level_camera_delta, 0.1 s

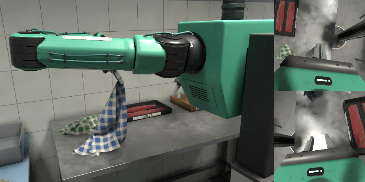R 211 382 1243, -53 79 -31, -48 2 88, 40. L -80 243 1047, 45 87 20, 39 1 -92, 2. Base. Camera 567, -1 27 96, 100 3 0

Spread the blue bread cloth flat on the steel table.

R501495496495500510500 L503463505505497490502 B500500500
